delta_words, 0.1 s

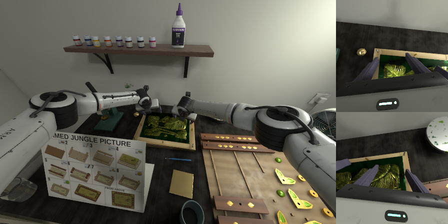R 99 515 526, 9 85 52, 92 13 -36, 99. L -108 514 593, 8 84 53, 99 -13 7, 99. Base. Camera 593, 0 65 76, 100 0 0

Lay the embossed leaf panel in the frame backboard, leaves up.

R left 17 down 5 away 2 tipaway 1 ccw 1 tipleft 2 close 3 L right 18 down 2 near 6 tipnear 1 tipright 2 close 3
